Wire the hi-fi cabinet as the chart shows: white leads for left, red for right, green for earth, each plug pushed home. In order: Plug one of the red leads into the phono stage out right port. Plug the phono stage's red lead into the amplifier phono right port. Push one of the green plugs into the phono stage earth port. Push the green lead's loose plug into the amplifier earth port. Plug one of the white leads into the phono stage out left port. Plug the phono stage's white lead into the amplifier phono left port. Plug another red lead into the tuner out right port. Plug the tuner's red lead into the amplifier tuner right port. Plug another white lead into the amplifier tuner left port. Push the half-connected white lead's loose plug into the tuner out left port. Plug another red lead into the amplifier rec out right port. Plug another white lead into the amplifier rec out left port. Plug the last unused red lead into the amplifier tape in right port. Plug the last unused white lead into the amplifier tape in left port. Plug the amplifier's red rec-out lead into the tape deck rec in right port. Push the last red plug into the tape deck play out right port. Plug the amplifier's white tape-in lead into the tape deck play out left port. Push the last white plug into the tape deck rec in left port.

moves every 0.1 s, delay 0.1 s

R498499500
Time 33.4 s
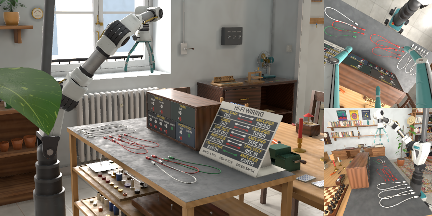C512 R477573836500600500453500588175t500404700i583548700m417548700e450523754

B500505502
B501516508
B501531515
B501545521
B501555526
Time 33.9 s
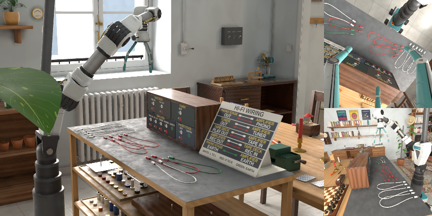C512 R473574845499600501450499587175t500404700i583548700m417548700e449523762

R494498508 B502558528
B502556527
B501548524
B501536519
B501522512
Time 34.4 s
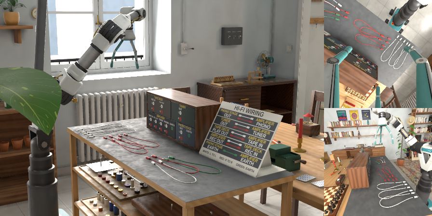C512 R452573887500600499442501581175t500404700i583548700m417548700e437523798

hold
hold
hold
hold
hold
